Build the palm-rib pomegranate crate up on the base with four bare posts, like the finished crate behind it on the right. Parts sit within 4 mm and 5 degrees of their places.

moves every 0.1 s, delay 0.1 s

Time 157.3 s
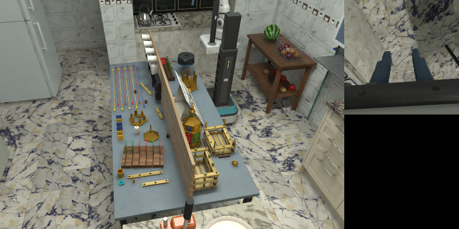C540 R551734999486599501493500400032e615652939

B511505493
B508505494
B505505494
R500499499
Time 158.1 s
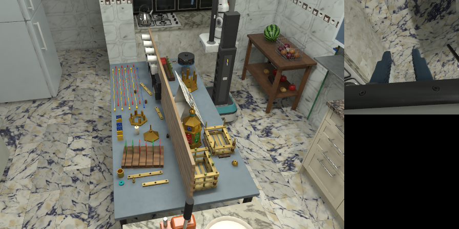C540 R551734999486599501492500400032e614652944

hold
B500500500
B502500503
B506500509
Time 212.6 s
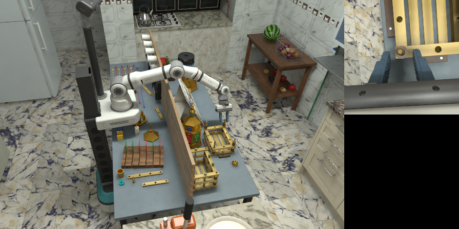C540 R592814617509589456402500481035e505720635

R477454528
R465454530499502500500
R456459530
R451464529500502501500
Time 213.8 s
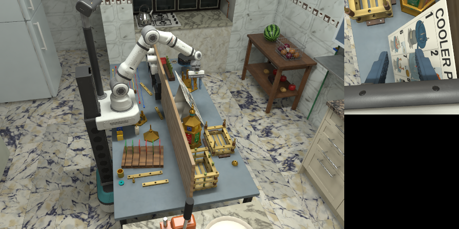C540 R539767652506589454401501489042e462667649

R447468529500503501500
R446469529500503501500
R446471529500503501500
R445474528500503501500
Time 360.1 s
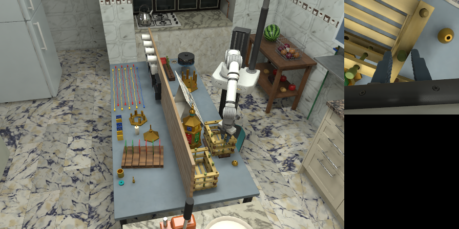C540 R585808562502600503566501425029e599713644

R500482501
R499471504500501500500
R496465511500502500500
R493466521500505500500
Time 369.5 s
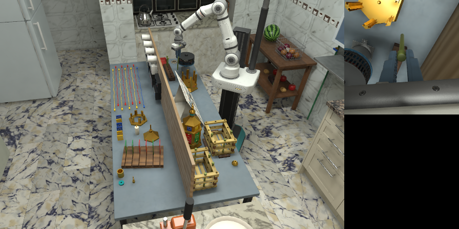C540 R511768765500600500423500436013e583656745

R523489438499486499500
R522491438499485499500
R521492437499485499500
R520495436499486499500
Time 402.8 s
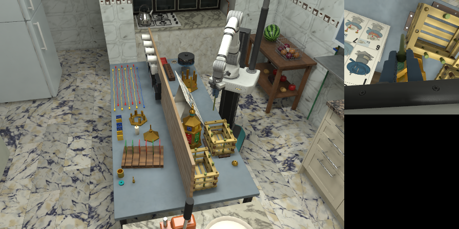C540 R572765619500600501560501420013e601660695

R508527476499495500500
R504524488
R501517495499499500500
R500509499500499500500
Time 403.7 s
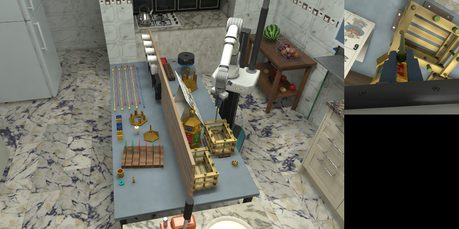C540 R576776610500600500566500425013e599667683

R500501500
R500503501501500499500
R501505501502500499500
R500506500
R501505500501500500500
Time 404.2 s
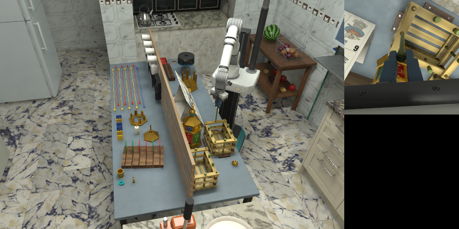C540 R576778610501600502566501425013e599667682

R500505501
R500505501
R500506501
R500505500
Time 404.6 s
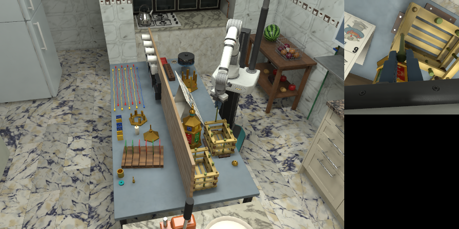C540 R576780610501600503566502425013e598668680

R500504500
R500503500
hold
hold
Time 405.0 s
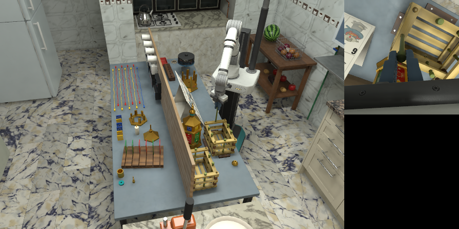C540 R576782610501600503566502425013e598669679

hold
R500509500
R500520500
R500527500
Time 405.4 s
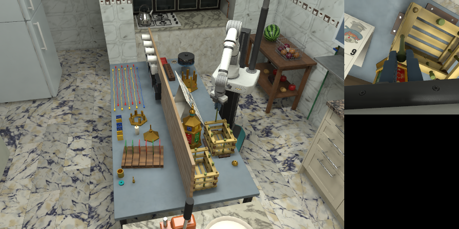C540 R576785610501600503566501425013e598670679

R500529500
R501530501
R501530501
R500529501
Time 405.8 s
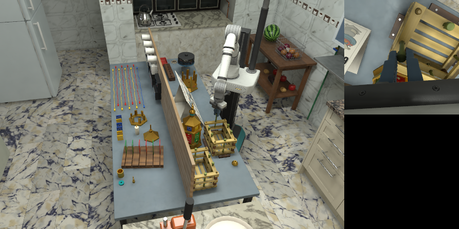C540 R576798610501600503566502425013e596675673

R500528501
R500523500
R500516500
R500507501
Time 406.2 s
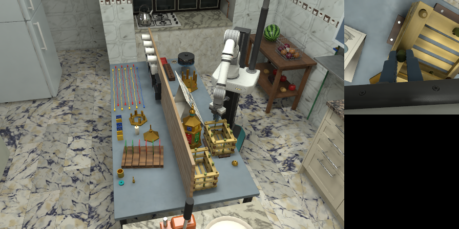C540 R576809610501600503566501425013e594680667

R500502501
hold
hold
hold
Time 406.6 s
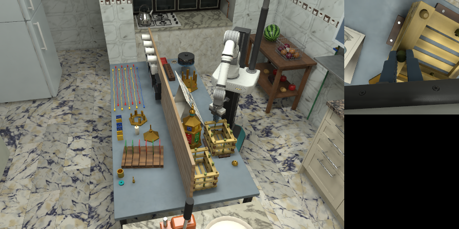C540 R576810610501600502566501425013e594681666

hold
R500500501501500500516
hold
hold
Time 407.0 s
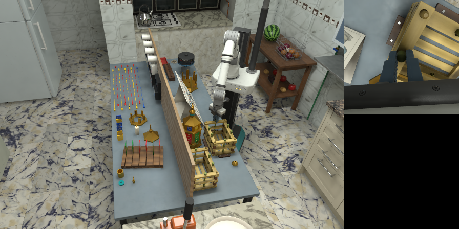C540 R576810610501600503566502425013e594681666

R500499500
hold
hold
R500499500500500500531
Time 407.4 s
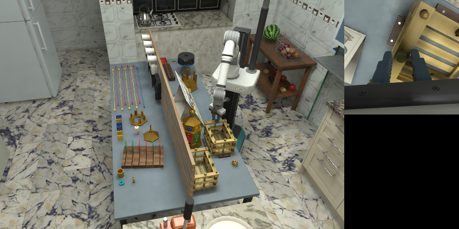C540 R576810610501600503566502425029e594681666

R500492500
R500481500
R502468507
R505458516
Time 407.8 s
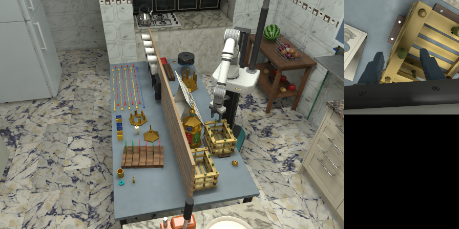C540 R576804610501600503566502425060e594679668

R509453525
R511452531
R510458530
R509465526
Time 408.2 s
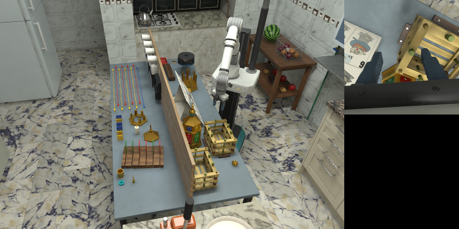C540 R580785622501600503566502425060e599666683

R506475519
R504484512
R502492506
R501497502
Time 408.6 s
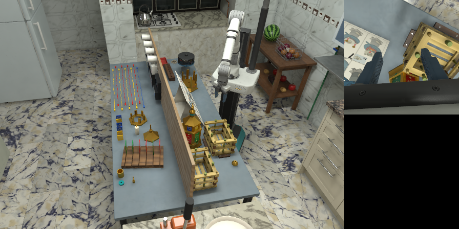C540 R582775629501600503566502425060e603659695

hold
hold
hold
hold
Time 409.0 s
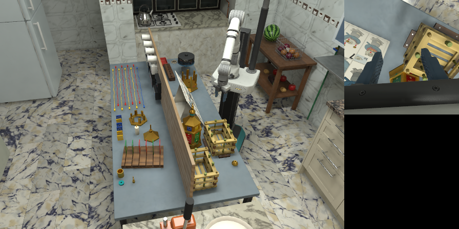C540 R582775629501600503566502425060e604659696

hold
hold
hold
hold
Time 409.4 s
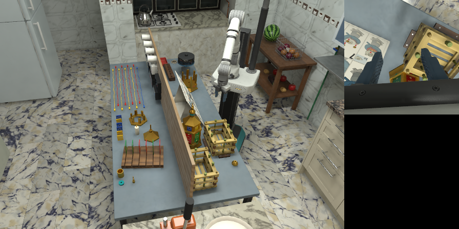C540 R582775629501600503566502425060e604659696

done
